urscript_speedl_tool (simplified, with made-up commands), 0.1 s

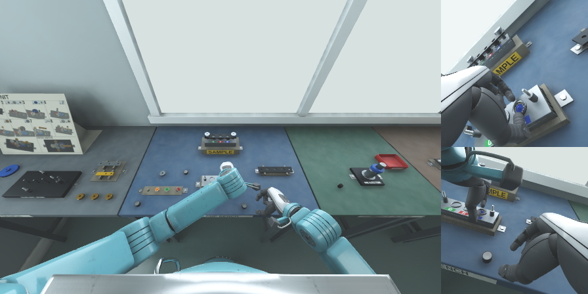R 141 549 207, -45 89 7, 15 0 99, 18, tips 15 23 124, 15 70 125, 6 43 75. L 30 570 323, -1 100 6, 14 6 -99, 13, tips 17 -26 107, 18 -66 108, 6 -44 68. Base. Head 0 48. Camera 606, 0 74 67, 100 0 0

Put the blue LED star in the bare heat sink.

right: speedl(in_tool([0.000, 0.000, 0.000, 0.00, 0.00, 0.00]), a=5)
right: rq_move(207)
right: set_thumb([0.000, 0.000, 0.000])
right: set_index([0.000, 0.000, 0.000])
right: set_middle([0.000, 0.000, 0.000])
left: speedl(in_tool([0.000, 0.000, 0.000, 0.00, 0.00, 0.00]), a=5)
left: rq_move(214)
left: set_thumb([0.000, 0.000, 0.000])
left: set_index([0.000, 0.000, 0.000])
left: set_middle([0.000, 0.000, 0.026])
set_base([0.000, 0.000, 0.00])
set_head([0.00, 0.00])
